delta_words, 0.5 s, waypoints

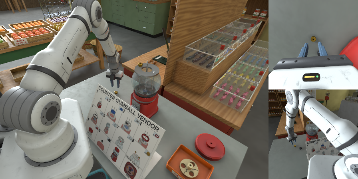R -125 645 849, 0 100 0, 96 1 -28, 35. Base. Camera 722, 1 63 78, 100 -2 0

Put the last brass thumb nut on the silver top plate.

R down 61 B500500500
